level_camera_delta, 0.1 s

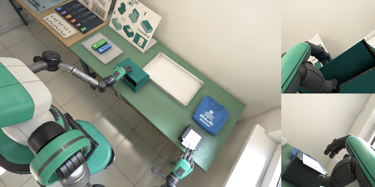R 349 865 64, 55 55 63, 37 -84 40, 48, tips 15 15 124, 24 78 125, 7 78 125, -10 40 66, -22 39 59. L 8 874 579, 47 70 54, -47 72 -52, 36, tips 14 -21 124, 24 -72 126, 7 -72 126, -10 -41 62, -21 -40 57. Base. Camera 974, 10 89 44, 99 -11 0

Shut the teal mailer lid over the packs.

R500500500t500501500m500501500r500500500l500500500 L498501498493501506501t500501500i500499500m500499500r500500500l500500500 B500500500
